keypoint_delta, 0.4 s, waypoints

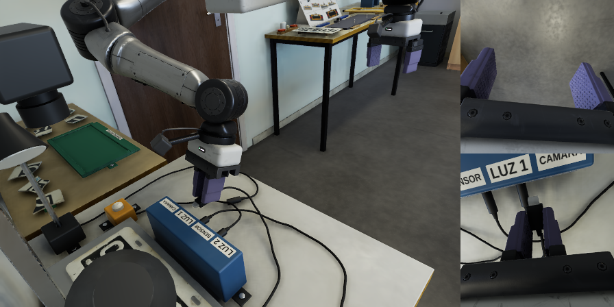R -87 353 436, -29 92 -25, -66 0 75, 17. L 381 262 768, -2 100 -6, -47 4 88, 94. Camera 434, -6 53 85, 99 12 0

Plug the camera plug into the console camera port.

R468527520493502512514501486 L500500500500500500500500500
